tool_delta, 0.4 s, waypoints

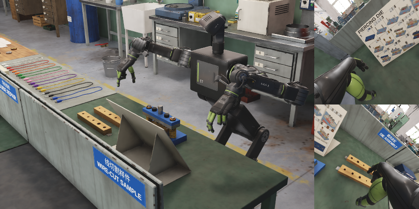R -194 727 1952, 1 100 -1, -84 0 -55, 57, tips 15 -2 125, 15 95 126, 6 44 74, -10 40 66, -22 39 60. L 238 730 1407, 0 100 0, 77 0 63, 68, tips 15 -5 124, 24 -88 126, 6 -89 125, -10 -40 66, -21 -39 59. Base. Camera 939, -1 41 91, 100 3 0

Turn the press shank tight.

R425507498500499493501t500500500i500500500m500500500r500500500l500500500 L500500500500500500499t500501500i500499500m500500500r500500500l500500500 B500500500
